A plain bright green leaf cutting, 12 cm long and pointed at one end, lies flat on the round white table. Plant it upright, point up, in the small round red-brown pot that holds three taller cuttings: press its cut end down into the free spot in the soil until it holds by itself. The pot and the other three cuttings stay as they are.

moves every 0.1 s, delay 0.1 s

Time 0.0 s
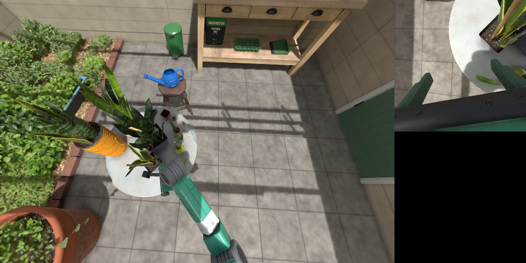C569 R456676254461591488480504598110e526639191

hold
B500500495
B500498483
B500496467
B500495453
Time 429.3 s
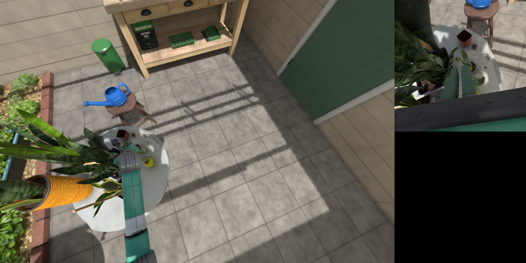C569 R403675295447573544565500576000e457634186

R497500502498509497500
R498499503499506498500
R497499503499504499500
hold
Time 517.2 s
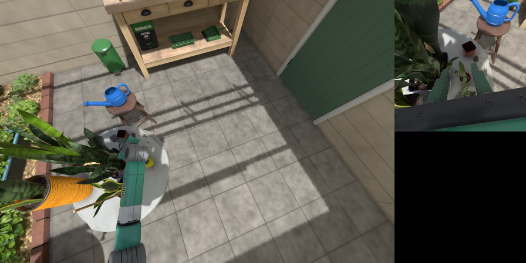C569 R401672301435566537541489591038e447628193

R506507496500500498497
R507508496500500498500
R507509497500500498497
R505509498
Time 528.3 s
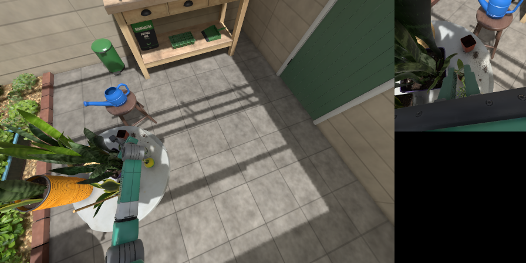C569 R398680302440571536540487591016e445627196

R500501497501500500500
R500501499
hold
R500501500
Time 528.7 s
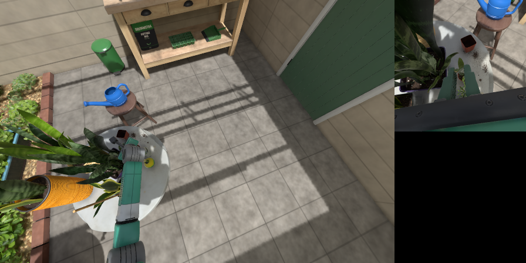C569 R398680302440571537540486591016e446628195

hold
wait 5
R499500500
R499500500500500499500
R499500501
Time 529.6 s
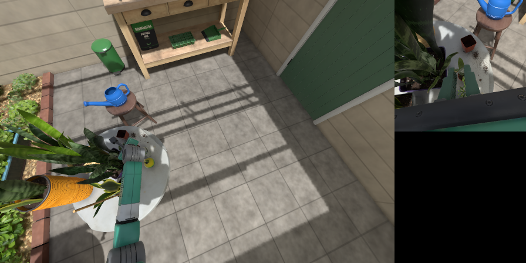C569 R398681302440571537540486591016e446628195

R499500501
hold
hold
R500500500
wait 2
R499500500
R499500501499500499500
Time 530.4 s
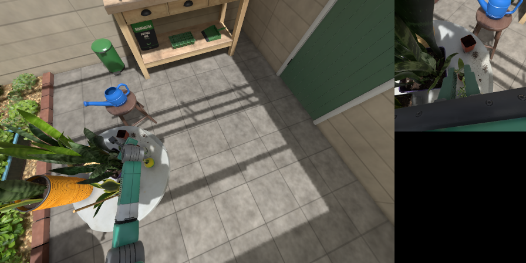C569 R398681302441571537540486591016e446627195

hold
hold
hold
hold
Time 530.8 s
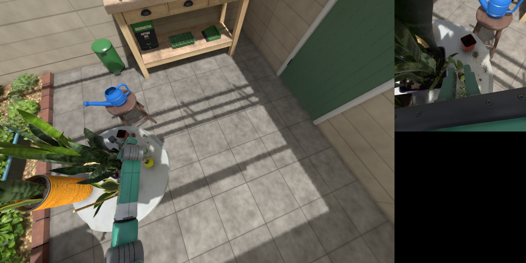C569 R397681302441572537540486591016e445627196

hold
hold
hold
R499501501499500500500
R499501503
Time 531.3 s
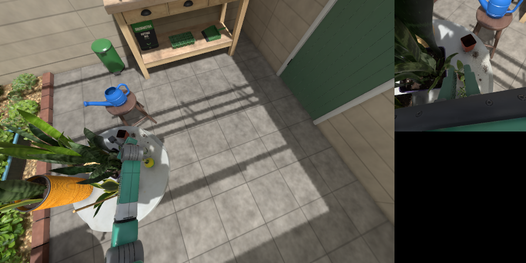C569 R397681302441572537540486591016e445627196

R499501504498500499500
R500501503
R499501502
R499501501499500500500
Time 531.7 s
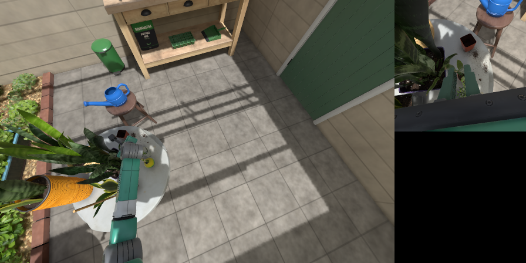C569 R397681303442573535540488591016e444626198

R499501501498500500500
R500501501
hold
hold
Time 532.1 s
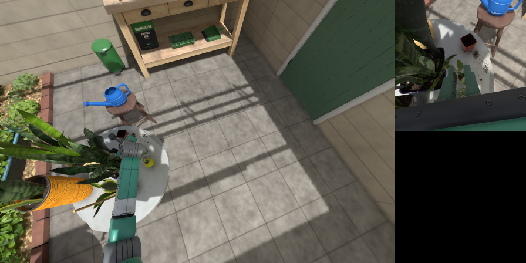C569 R397681304441573534540489591016e443625199

hold
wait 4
R500501499
Re504503499
R500501499501500500500
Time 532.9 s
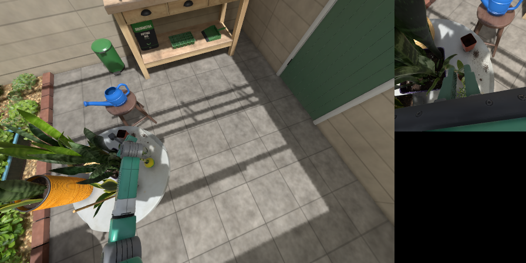C569 R397681304441573534540489591016e443625199

hold
hold
hold
hold
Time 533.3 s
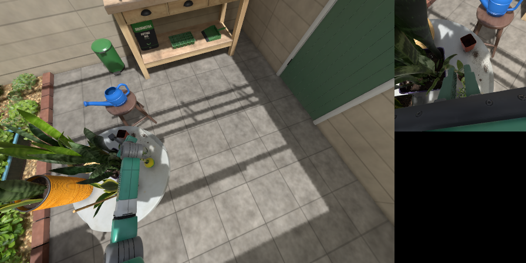C569 R397681304441573535540488591016e445626198

hold
hold
hold
R500501500499500500505
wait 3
R500499500500500500507
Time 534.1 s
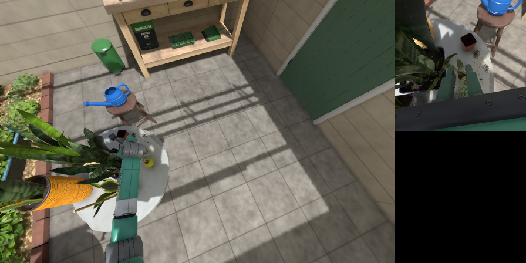C569 R397681304441573534540489591021e445626199

hold
hold
hold
R499500500500500500522
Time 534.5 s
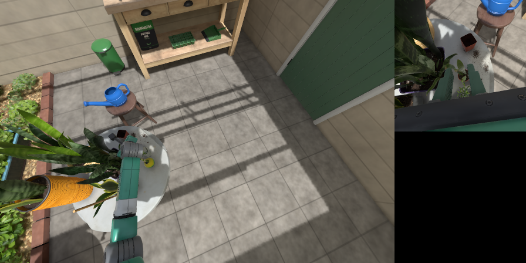C569 R397681304441573534540489591028e444626199

hold
R500500500
hold
R500500500500500500523
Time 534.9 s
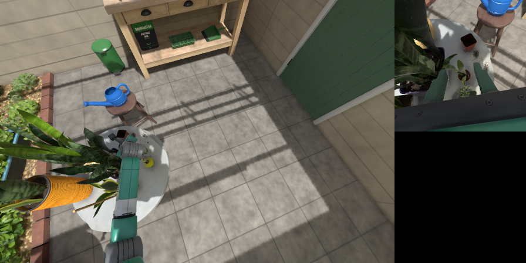C569 R397681304441573534540489591050e444626199

hold
R500500500
hold
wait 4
R502497499500500500497
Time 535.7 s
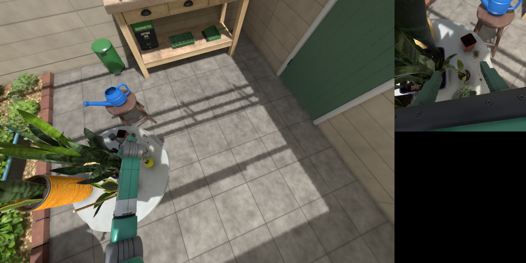C569 R397681304441573534540489591073e444626199

R505494497500500500496
R508491495
R508490494500500500497
R505494491499498500500
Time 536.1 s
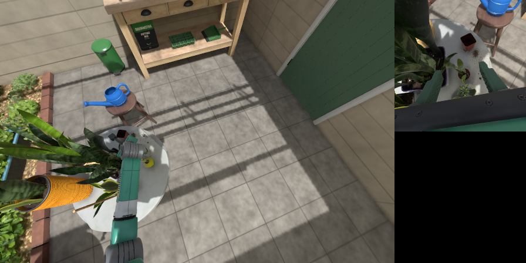C569 R399679303441573535540489591069e445627197

R500500487498496500497
R497504485497495499500
R495505484496494499497
R493506487497494498500
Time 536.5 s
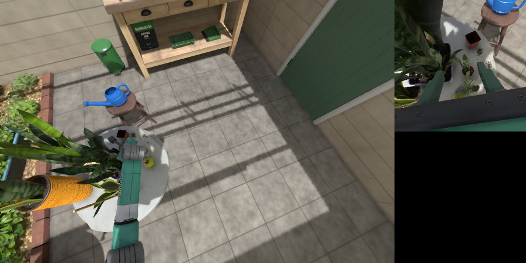C569 R399678297440574530536491593063e446627194

R492506490498494497497
R491505495499495496500
R491503500500495495497
R493502502501496495500
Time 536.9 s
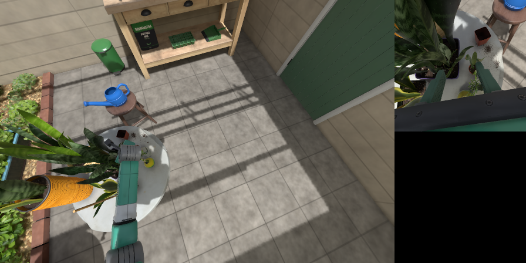C569 R396680293441578523528493596057e445627195

R496502502501498496497
R498501501
R499500500500499500497
hold
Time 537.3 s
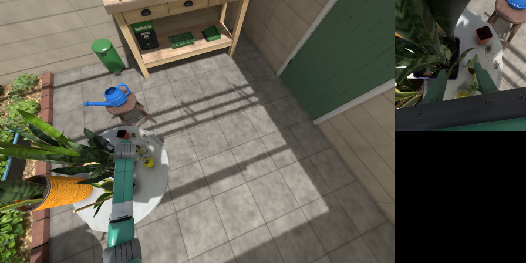C569 R394681294445581521524490597051e444626197

R500500500500500500497
hold
R500500500500500500497
hold
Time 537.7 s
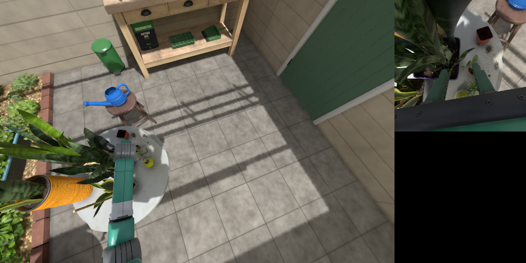C569 R394681294444580521523491597045e444626197

R500500500500500500497
R500500500
R500500500500500500497
hold
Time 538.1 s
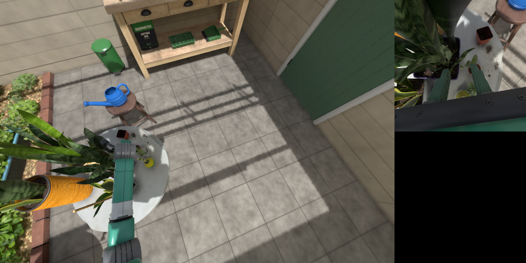C569 R394681294444580521523491597039e444626197

R500500500500500500497
hold
R500500500500500500497
hold
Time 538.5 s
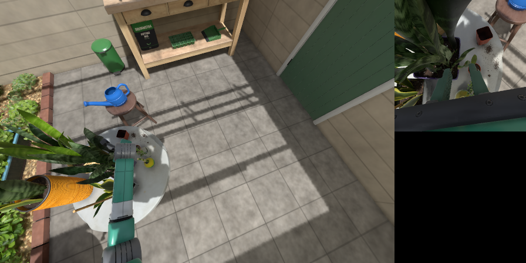C569 R394681294444580521523491597033e444626197

R500500500500500500497
hold
R500500500500500500497
hold
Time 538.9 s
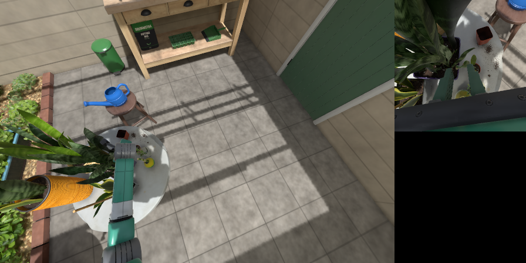C569 R394681294444580521523491597027e444626197

R500500500500500500497
hold
R500500500500500500497
hold
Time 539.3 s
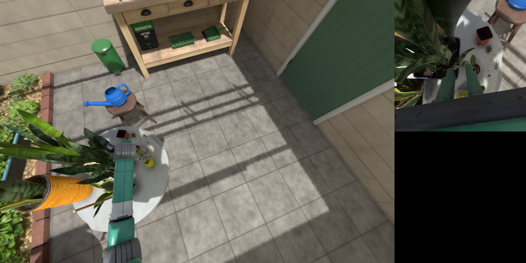C569 R394681294444580521523491597021e444626197

R500500500500500500497
hold
R500500500500500500497
hold
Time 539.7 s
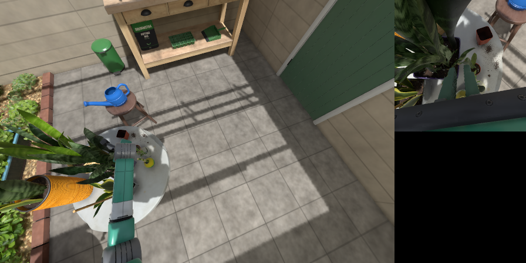C569 R394681294444580521523491597015e444626197

R500500500500500500497
hold
R500500500500500500497
hold
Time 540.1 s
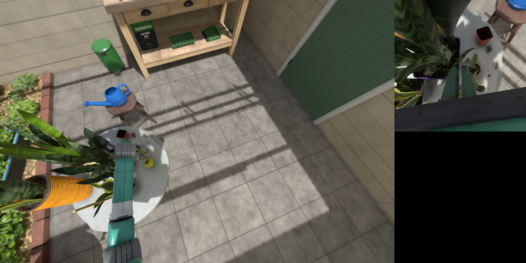C569 R394681294444580521523491597008e444626197

hold
hold
R500500499e503502499
R499500497e504503498
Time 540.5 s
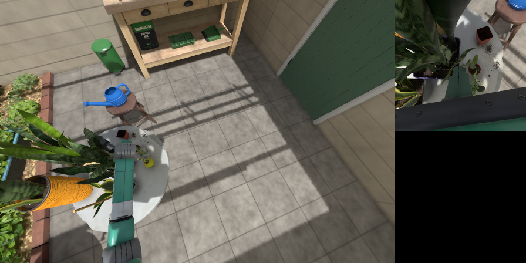C569 R394681294444580521523491597000e444626197

R499500496
R499500497
R500500497
R500500497
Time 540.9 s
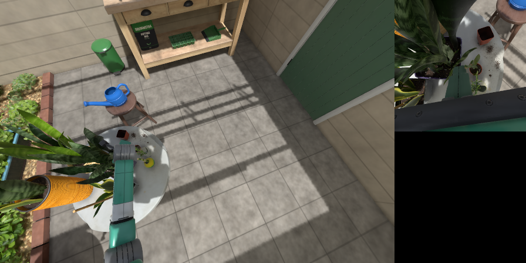C569 R394681293444580521523491597000e445627196

hold
hold
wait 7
R498499500500499501500
R497497499499499502500
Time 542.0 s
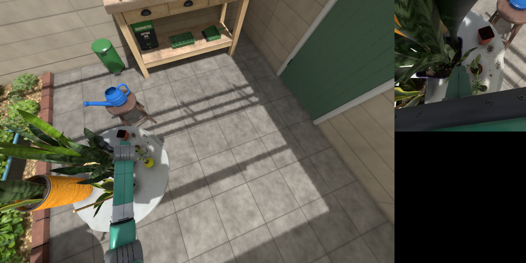C569 R394681292444580521523491597000e445627195

R496496500499498502500
R496496500499498503500
R496497501
R497498501499499502500
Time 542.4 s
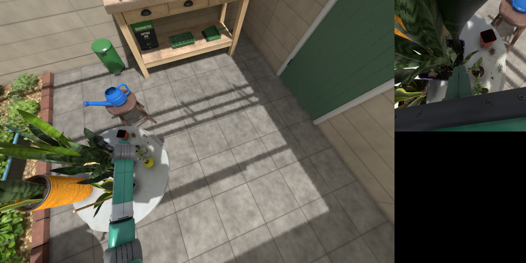C569 R392679292441579519521492597000e444626196

R497498501
R498498501499500501500
hold
hold
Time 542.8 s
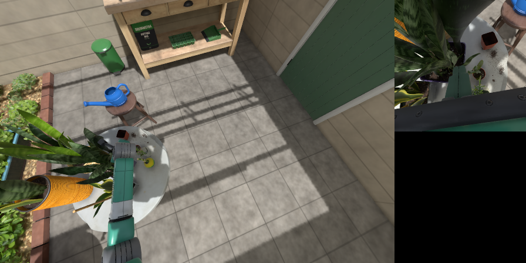C569 R391678292440578517520494598000e444626198

hold
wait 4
R500501501
R501501502
R501500502
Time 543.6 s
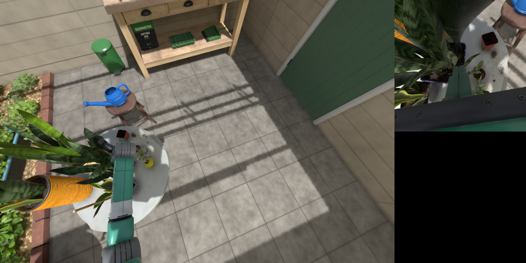C569 R391679292439578517521494598000e444625198

R501499502
R501499502
R501500503
R502500503
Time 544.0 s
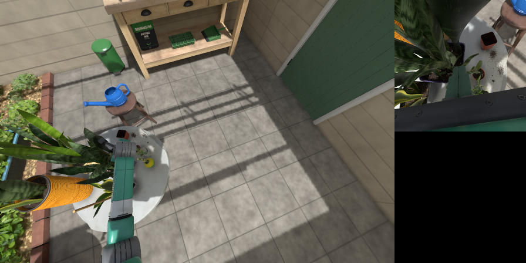C569 R391678293439578517521494598000e443625198

R502499503
R502499503
R502499504
R503499504
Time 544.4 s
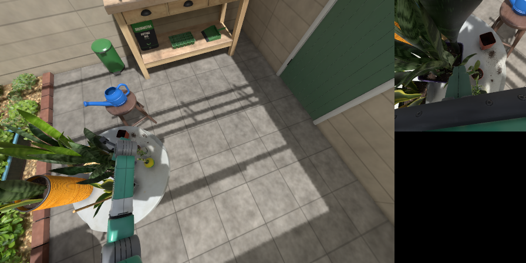C569 R392678295439578517521494598000e443625200

R503499504
R502499504
R502499504
R502499504
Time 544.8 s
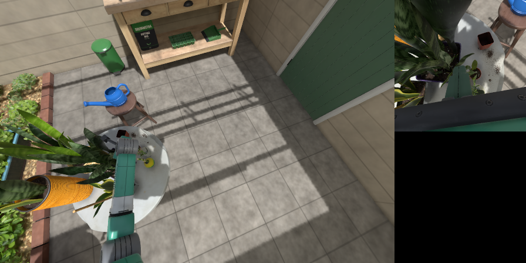C569 R393678297439578517521494598000e443624201

R502500504
R502500503
R502499502
R502499502
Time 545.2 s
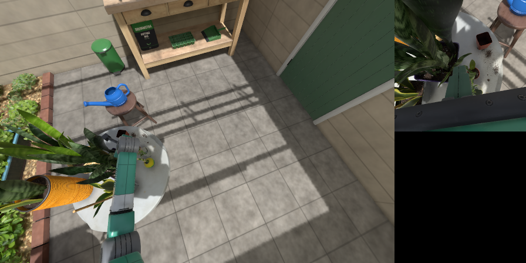C569 R394678298439578517521494598000e443624202

R501500502
hold
R500500501
hold
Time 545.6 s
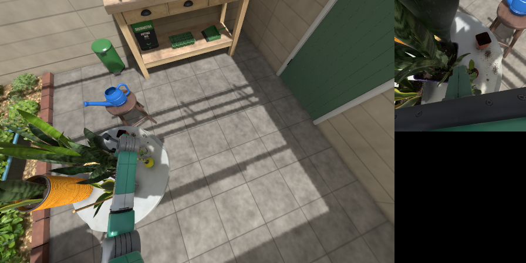C569 R394677299439578517521494598000e443624203

R500500500
hold
hold
hold
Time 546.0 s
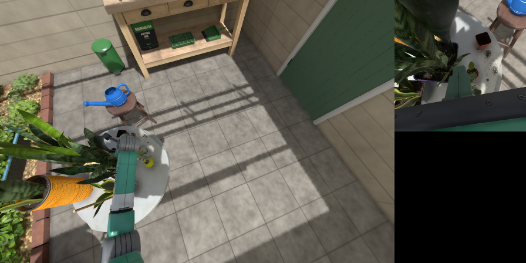C569 R394677299439578517521494598000e443624203

R499500500
R498500500
R498501500
R498501500
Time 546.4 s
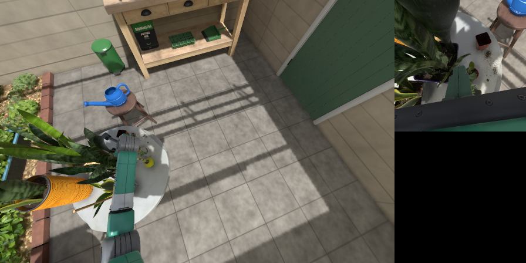C569 R394677299440578517521494598000e443624203

R498499500
R497499500
hold
R498501500
